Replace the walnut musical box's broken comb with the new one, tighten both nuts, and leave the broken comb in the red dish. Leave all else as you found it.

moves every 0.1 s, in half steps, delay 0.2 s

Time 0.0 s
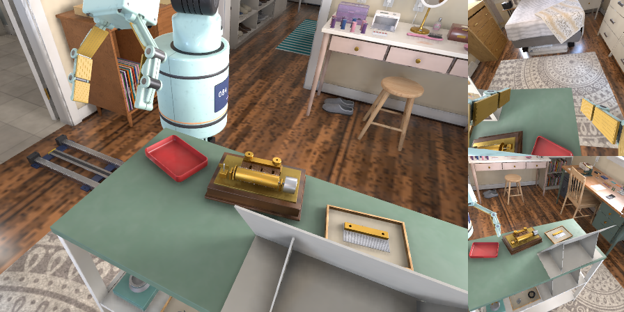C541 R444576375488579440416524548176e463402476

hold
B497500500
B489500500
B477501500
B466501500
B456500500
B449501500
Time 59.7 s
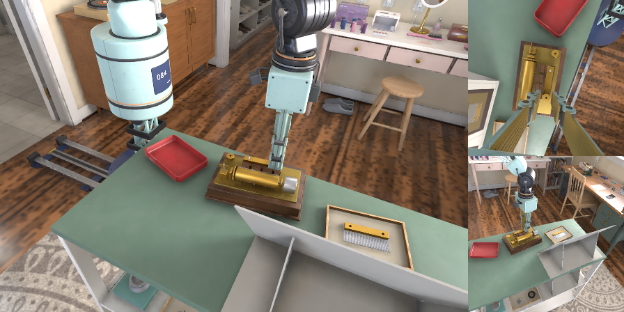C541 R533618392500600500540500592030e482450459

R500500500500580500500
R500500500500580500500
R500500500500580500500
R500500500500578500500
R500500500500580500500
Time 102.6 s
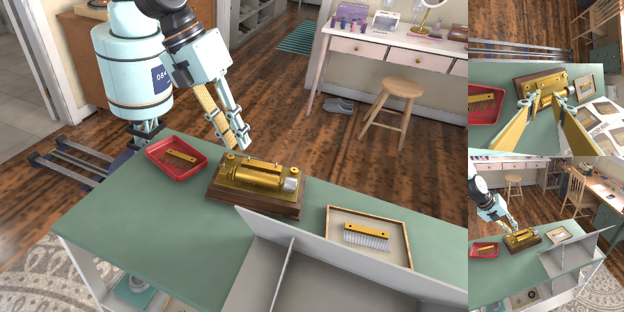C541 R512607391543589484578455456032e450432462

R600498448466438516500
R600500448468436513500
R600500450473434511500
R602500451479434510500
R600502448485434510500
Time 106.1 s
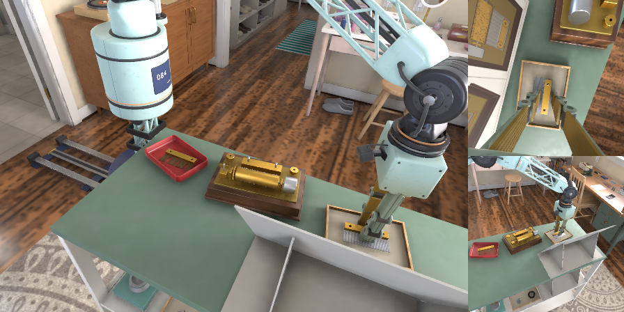C541 R583635353500600500527500596031e510512438

hold
hold
hold
R500500498500500500492
hold
R500500500
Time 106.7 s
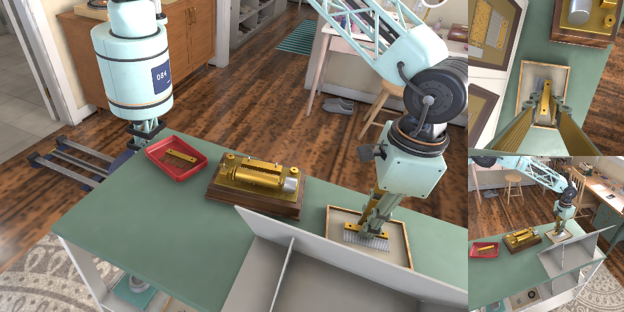C541 R583635354500600500527500596018e510513438

hold
hold
hold
R500480500
R500458500
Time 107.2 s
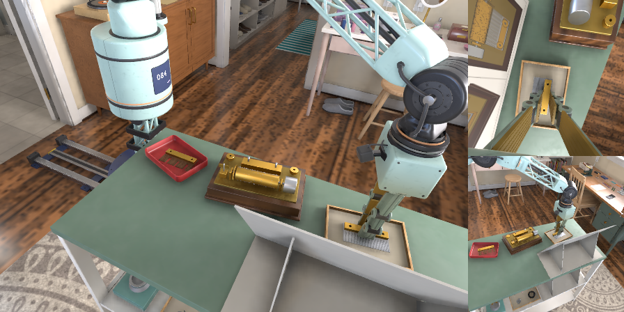C541 R583635354500600500527500596017e510512438

R500430500
R498416502
R485410510
R467414523
R446444536
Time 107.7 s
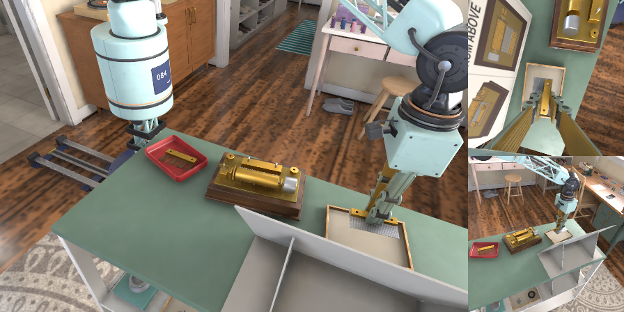C541 R581615355500600499527501596017e507501441

R430474551
R419494558
R415494559
R413494559
R413496559
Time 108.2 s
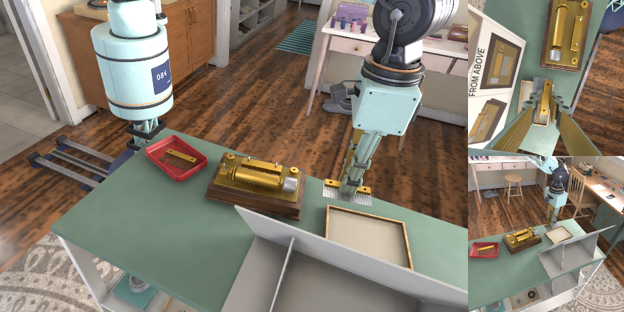C541 R561610369502600498527501596017e495471450

R413498559
R415498557
R415498557
R415498557
R426498548
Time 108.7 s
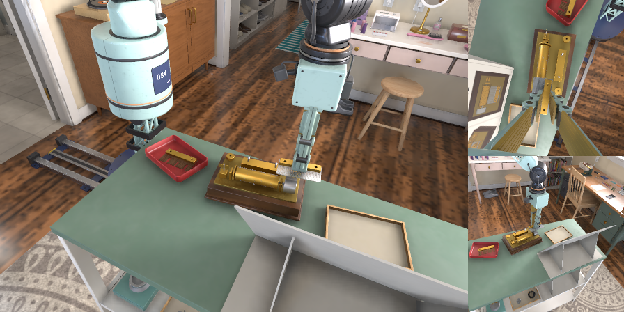C541 R540610384502600498527501596017e483451458

R441500540
R459510530
R470522519
R483528510
R494524503
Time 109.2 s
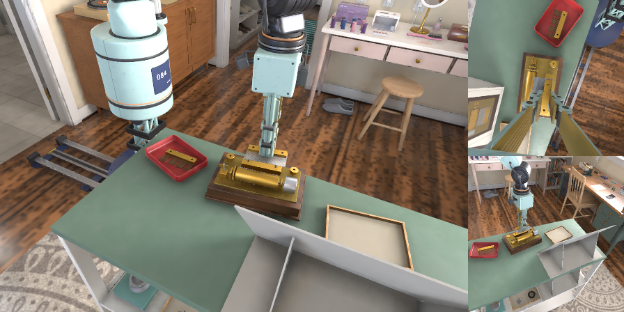C541 R525612394501600499527500596017e476444462

R500514500
hold
hold
R500498500
R500500500
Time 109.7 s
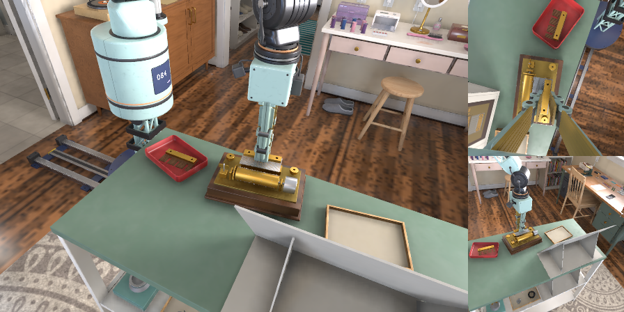C541 R524615394500600500527500596017e477445460

hold
R502500500
hold
hold
hold
hold
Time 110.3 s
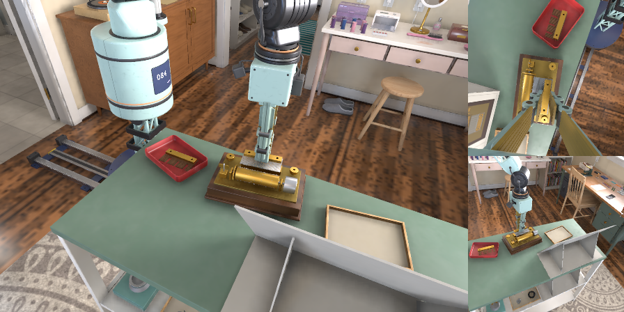C541 R525616394500600500527500596017e477446460

R500502500
R500506500
R500508500
R498508500
R498510500
R500512500
R500510500
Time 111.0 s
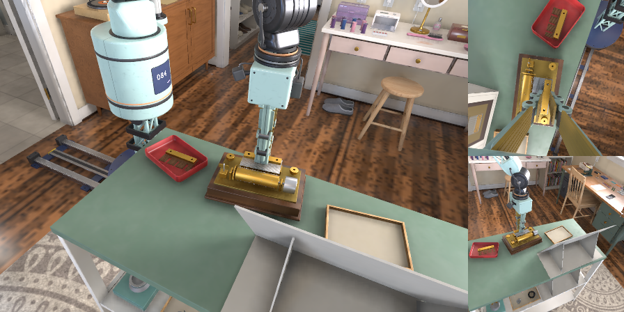C541 R524618394500600500527500596017e478447459

R500510500
R500510500
R500512500
R500510500
R500500500
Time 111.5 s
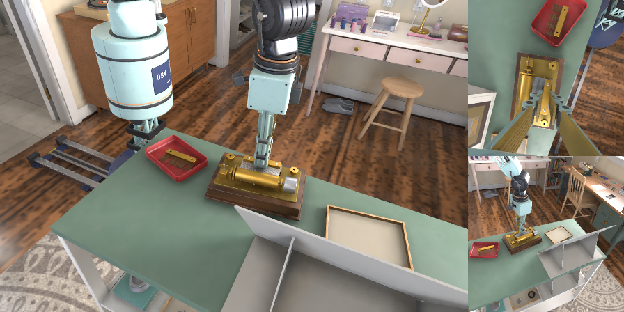C541 R524621394500600500527500596017e479448458

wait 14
R500500500500500500515
hold
hold
hold
hold
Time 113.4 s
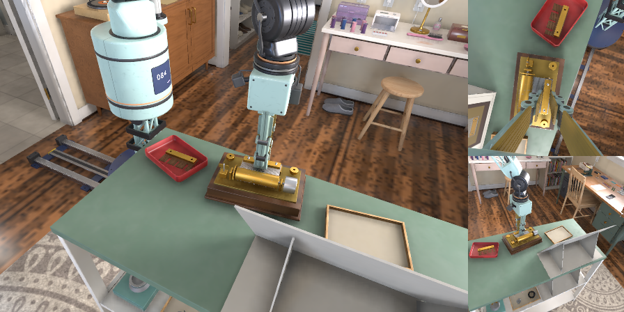C541 R524621394500600500527500596033e479448458

hold
R500496500
R500482500
R502468498500498500500
R506456499500490500500
R517458496500482500500
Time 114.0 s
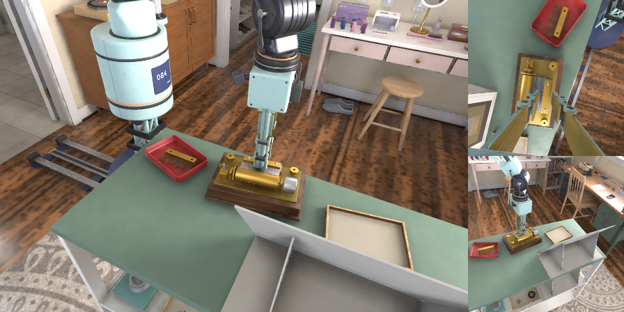C541 R525617394500600500526500597033e477446460

R535472494500478500500
R551492489500474500500
R562502488500472500500
R562502488500472500500
R558504488500472500500
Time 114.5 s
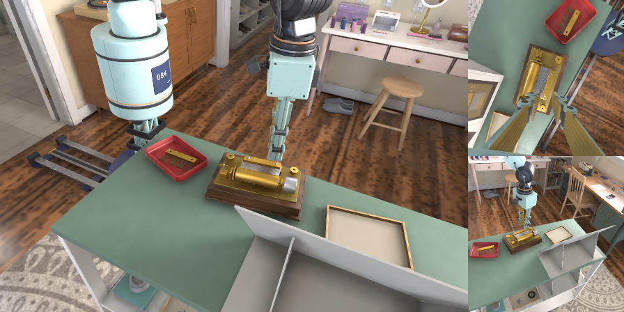C541 R537611392500600500502500600033e481447462

R547512491500472500500
R531522495498476498500
R514528498498480498500
R504524498498484498500
R500514500500490498500
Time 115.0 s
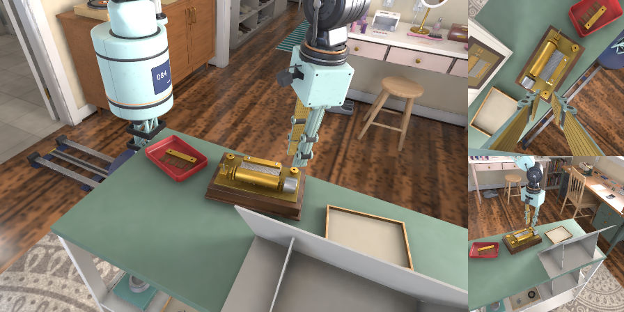C541 R545615390499600500481500598033e489455459

R498506500
hold
hold
hold
hold
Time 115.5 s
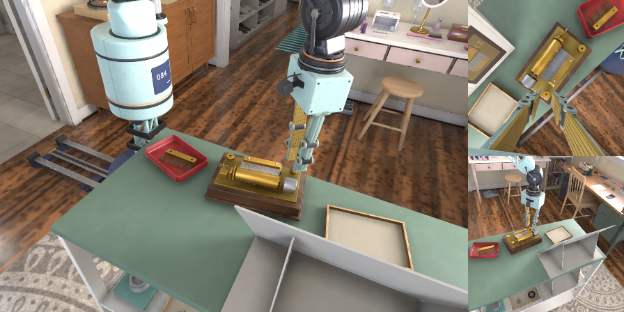C541 R545617390500600500477500597033e489455459

R500514502
R500526502
R500528500
R500522500
R500516500
R500516500
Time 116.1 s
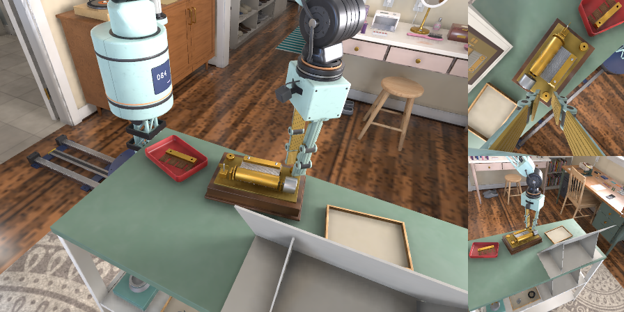C541 R545622390500600501477499597033e490458457

R500508500
hold
hold
R500500500498500500484
hold
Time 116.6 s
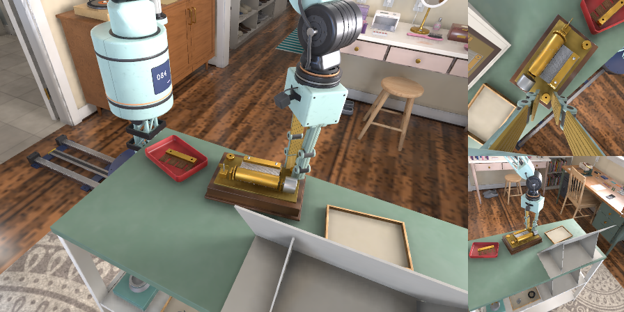C541 R545624390500600500477500597033e491459457

R500500500500500500500
R500500500
hold
hold
R500500500500500500493
R500500500500500500504
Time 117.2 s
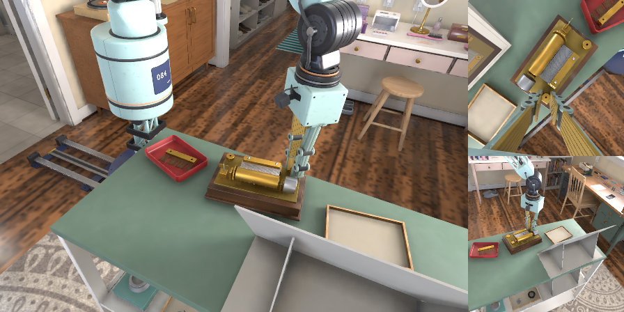C541 R545624390500600500477500597021e491459457

hold
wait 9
R498478500
R498460500500492500500
R498454502500466500500
R500464500500442500500
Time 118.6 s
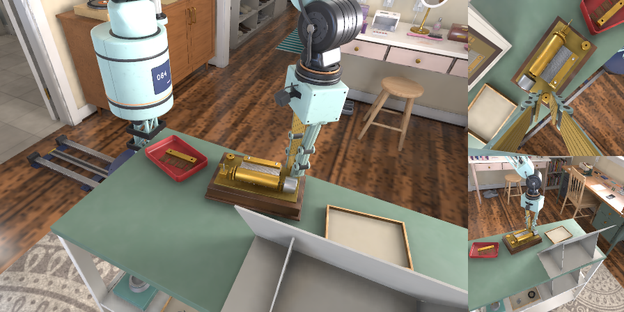C541 R545619390500600499471501596021e489456458

R494474501502430500500
R486478502502428500500
R478488502500426500500
R470494503500428500500
R465500504500428502500
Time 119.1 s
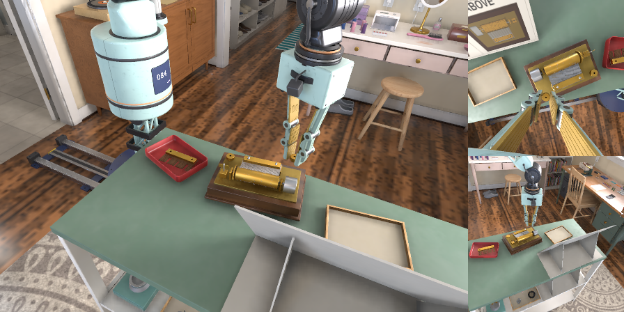C541 R542613391500600500422501562021e486451460

R465500504502428502500
R471502505502428502500
R480504502500428500500
R488508501500430500500
R494510501500436502500
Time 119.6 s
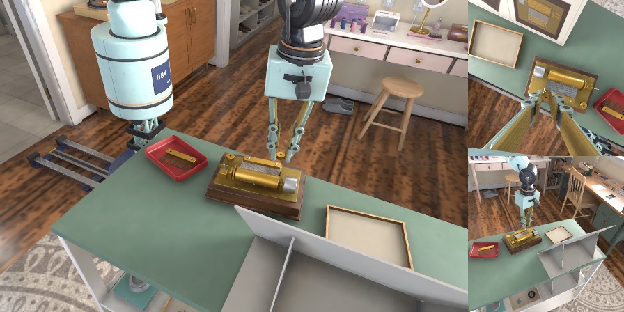C541 R534614392501600500400501492021e481449460

R498510500500450502500
R500506500500468500500
R500502500500484500500
hold
hold
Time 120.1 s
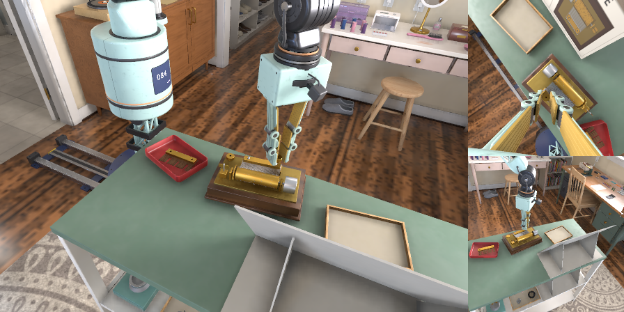C541 R533616392500600500409500459021e482449460

hold
R500502500
R500504500
R500506500
R500508500
R500508500
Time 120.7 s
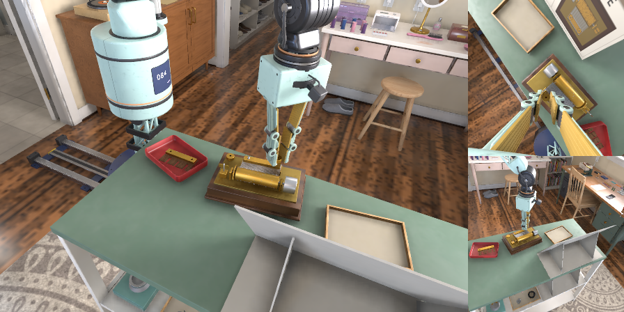C541 R534616392500600500409500459021e482450459

R500506500
R500502500
R500502500500498500500
hold
hold
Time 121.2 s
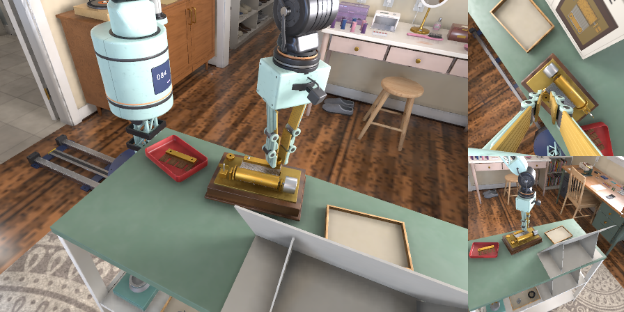C541 R533617392500600500409500459021e482450459

R500502500500536500500
R500502500500570500500
R500502500500582500500
R500502498500582500500
R500502498500582500500
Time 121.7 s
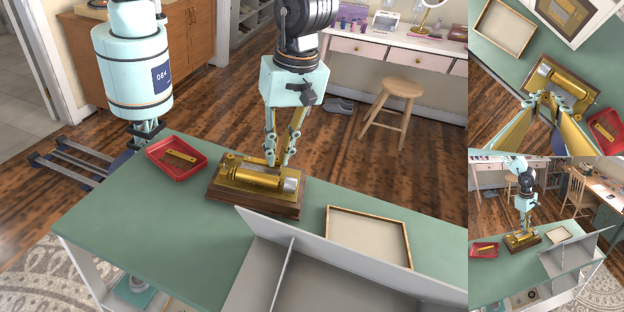C541 R533618392500600500400500499020e482450459

R500502498500582500500
R500502498498582500500
R500502498498582500500
R500502498500582500500
R500502498500580498500
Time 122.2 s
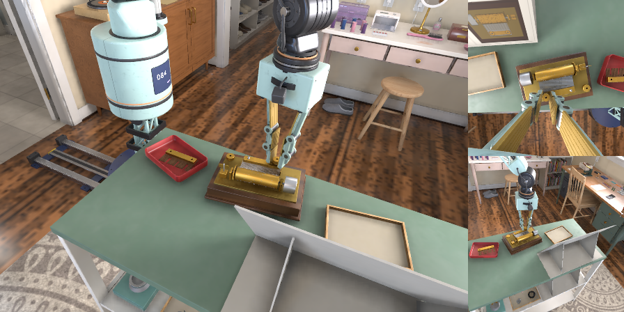C541 R533618392500600500429500570020e482450459

R500502498500580500500
R500502498500582500500
R500502498500582500500
R500502498498582500500
R500502498500582500500
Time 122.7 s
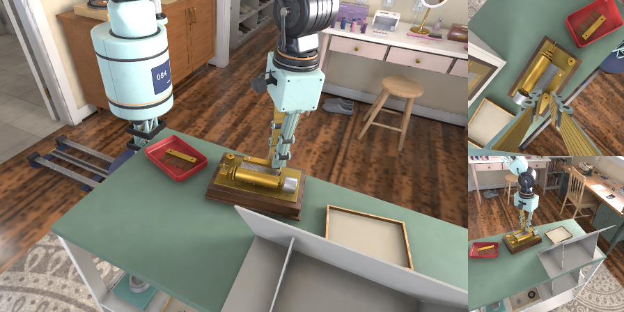C541 R533618392500600500498500600020e482451459

R498502498500582500500
R498502498500582500500
R498502498500582500500
R498502498500582500500
R498502498500582500500
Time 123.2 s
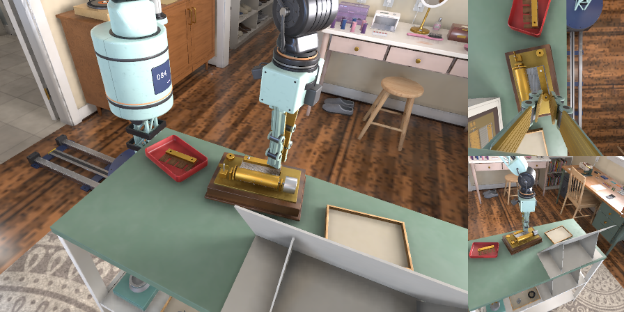C541 R533618392500600500569500572020e482451459

R498502498500582500500
R498502498500582500500
R498502498500580502500
R498502498500578500500
R498502498500578500500
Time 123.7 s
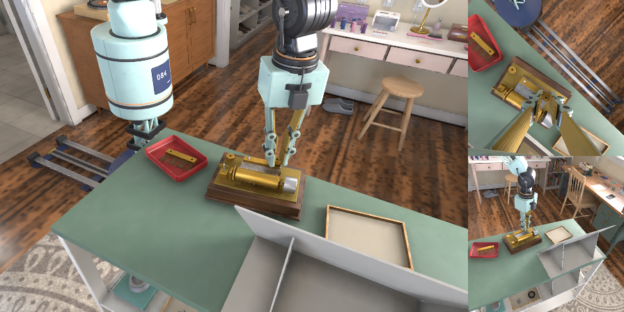C541 R533618392500600500600500503020e482451459

R498502498500578500500
R498502498500578502500
R498502498500580502500
R498502500500580500500
R498502500498578500500
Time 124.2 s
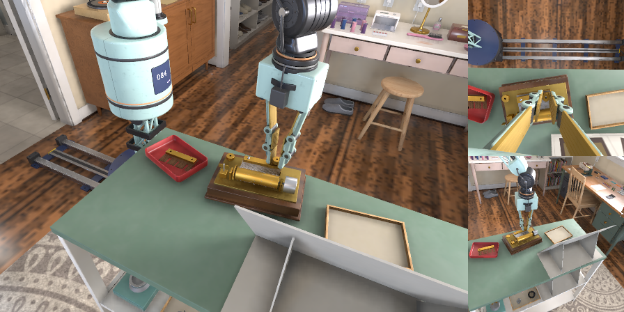C541 R533618392500600501575500434020e482451459

R498502500500578502500
R498502498500580502500
R498502500500580500500
R498502500500578500500
R500502500500578500500
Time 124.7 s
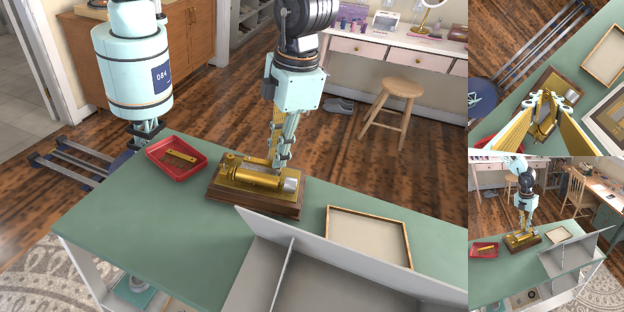C541 R533618392500600500509500400020e482450459

R500502500500580500500
R500502498500576500510
R498502498500556500500
R500502500500534500500
R500502500500510500500
